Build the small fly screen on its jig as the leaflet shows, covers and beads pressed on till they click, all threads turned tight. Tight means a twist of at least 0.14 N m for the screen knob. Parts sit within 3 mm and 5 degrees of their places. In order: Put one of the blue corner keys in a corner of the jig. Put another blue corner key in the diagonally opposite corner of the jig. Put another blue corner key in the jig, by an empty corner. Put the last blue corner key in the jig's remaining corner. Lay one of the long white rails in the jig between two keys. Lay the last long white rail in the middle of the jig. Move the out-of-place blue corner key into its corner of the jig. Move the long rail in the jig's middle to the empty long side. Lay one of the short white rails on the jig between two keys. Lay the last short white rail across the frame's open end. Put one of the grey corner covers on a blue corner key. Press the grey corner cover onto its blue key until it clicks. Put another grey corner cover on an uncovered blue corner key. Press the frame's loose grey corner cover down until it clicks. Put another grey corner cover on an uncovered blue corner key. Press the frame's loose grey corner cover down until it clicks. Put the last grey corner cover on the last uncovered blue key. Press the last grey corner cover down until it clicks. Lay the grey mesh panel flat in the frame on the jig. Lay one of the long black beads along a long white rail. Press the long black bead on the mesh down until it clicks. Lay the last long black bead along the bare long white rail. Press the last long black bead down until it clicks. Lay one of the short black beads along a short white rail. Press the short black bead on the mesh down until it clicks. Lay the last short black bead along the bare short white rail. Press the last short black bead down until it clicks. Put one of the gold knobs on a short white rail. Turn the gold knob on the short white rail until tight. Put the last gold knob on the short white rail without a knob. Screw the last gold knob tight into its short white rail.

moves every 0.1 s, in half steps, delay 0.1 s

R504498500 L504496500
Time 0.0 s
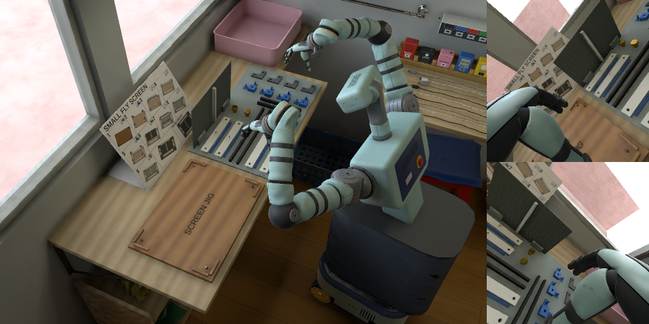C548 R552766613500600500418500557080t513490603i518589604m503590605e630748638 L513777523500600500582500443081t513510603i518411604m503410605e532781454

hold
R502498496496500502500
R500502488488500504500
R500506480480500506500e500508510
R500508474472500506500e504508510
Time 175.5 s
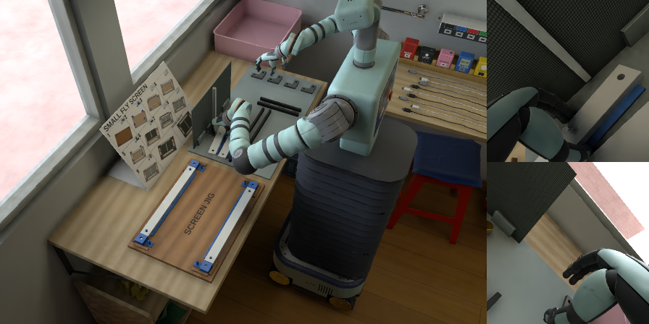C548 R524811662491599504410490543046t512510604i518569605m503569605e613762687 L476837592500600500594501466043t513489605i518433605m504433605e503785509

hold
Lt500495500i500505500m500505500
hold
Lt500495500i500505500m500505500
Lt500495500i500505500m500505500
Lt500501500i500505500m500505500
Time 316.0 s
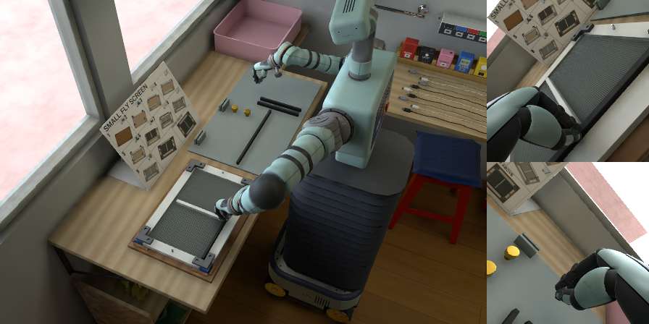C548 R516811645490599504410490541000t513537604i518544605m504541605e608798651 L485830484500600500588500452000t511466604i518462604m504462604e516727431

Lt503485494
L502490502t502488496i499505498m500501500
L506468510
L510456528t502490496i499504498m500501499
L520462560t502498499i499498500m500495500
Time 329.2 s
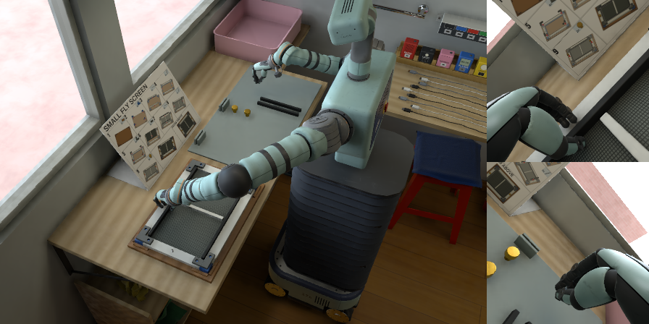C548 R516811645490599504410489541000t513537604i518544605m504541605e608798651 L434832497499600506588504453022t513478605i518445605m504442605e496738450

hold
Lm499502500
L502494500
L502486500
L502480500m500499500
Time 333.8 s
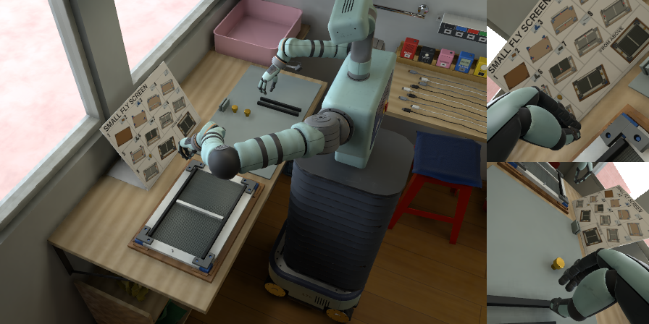C548 R527819639496600499416496445020t513523604i518555605m504556605e618784662 L451811538492600504590509458000t512465604i518458605m503459605e489734462

R514508490502462498500
R514508492502462498500
R514510492502464498500
R512512492502464498500e478504498
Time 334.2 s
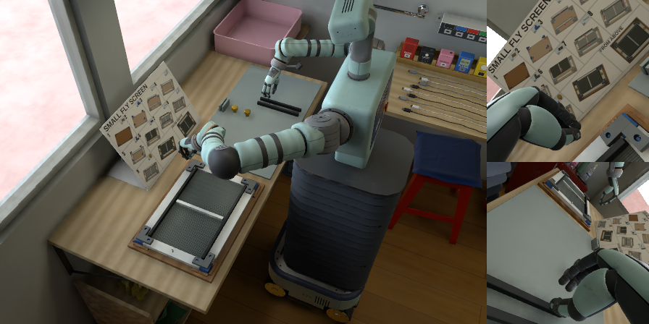C548 R529822637498600499433498426020t513523604i518555605m504556605e616783663 L451811538492600504590509458000t512465604i518458605m504459605e489734462

R512512492502462498500e476506498
R512514492502468498500
R510520492502480498500
R506518494502488500500
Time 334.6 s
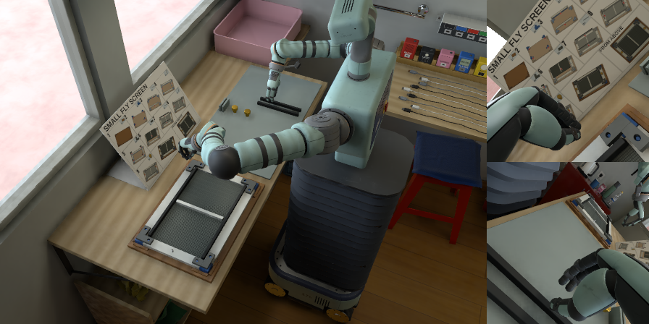C548 R532826635500600500458500409020t513523604i518555605m504556605e612783663 L451811538492600504590509458000t512465604i518458605m504459605e489734462

R504510498
hold
hold
hold
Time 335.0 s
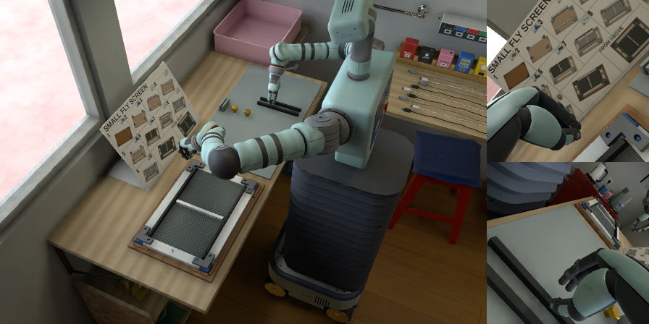C548 R533829635500600501463500407020t513523604i518555605m504556605e611785662 L451811538492600504590509458000t512465604i518458605m504459605e489734462

hold
hold
L502498498
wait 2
R504518498t500498500i500502500m500502500
R504536498498502500500
R504536500
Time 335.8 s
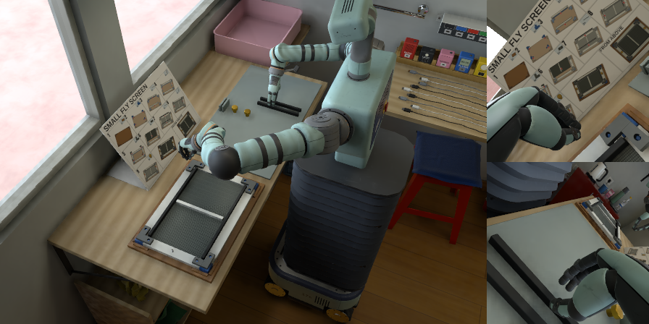C548 R533832635500600500463500407021t513522604i518556605m504557605e611785662 L451811538492600504590509458000t512465604i518458605m504459605e489734462

R502528500
R502514498
R502502498
hold
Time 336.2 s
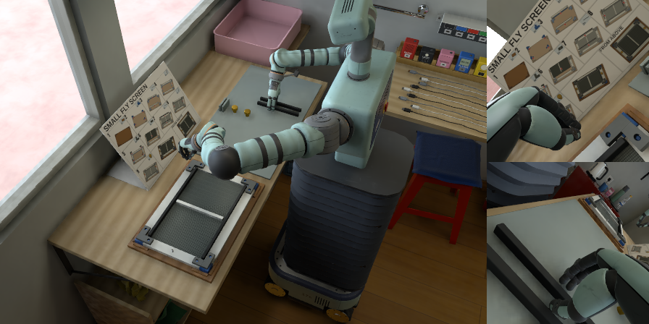C548 R533837635500600500462500407023t513521604i518557606m504558605e611789659 L451811538492600504590509458000t512465604i518458605m504459605e489734462

hold
Rt500505500i500494500m500495500
hold
Rt500505500i500494500
Rt500504500i500494500m500495500
Rt500504500i500494500m500495500
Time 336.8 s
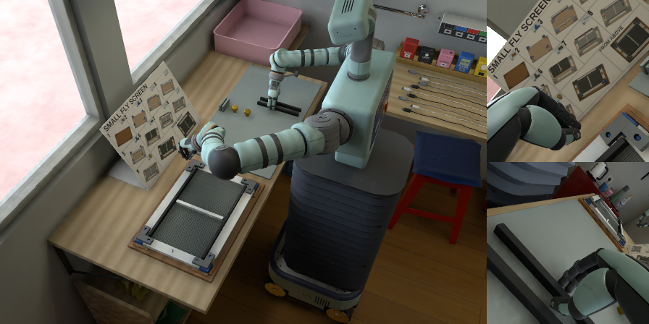C548 R533837635500600500462500407014t513526604i518552606m504553605e612789659 L451811538492600504590509458000t512465604i518458605m504459605e489734462

Rt500504500i500494500m500495500
Rt500499500i500497500m500495500
Rt500499500i499499499m500495500
Rt500502500i499496499m499500500
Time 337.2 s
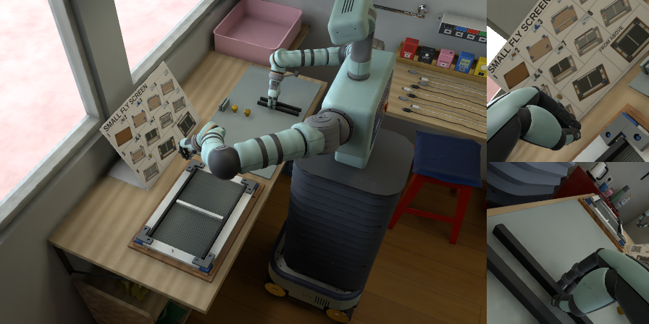C548 R533837635500600500462500407007t513527605i518548607m504548605e612788659 L451811538492600504590509458000t512465604i518458605m504459605e489734462

Rt501510498i499493498m500500499
Rt501516495i499490496m500499498
Rt501518494i499488495m500496498
R500484498t501516494
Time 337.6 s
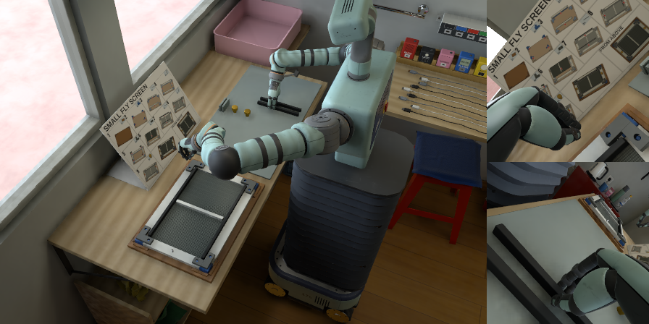C548 R533837635500600500462500407006t513528605i518546606m503547605e612788659 L451811538492600504590509458000t512465604i518458605m504459605e489734462

R500460496t502516494i500487495m500495498
R492442482
R476436456
R460448432e444500496
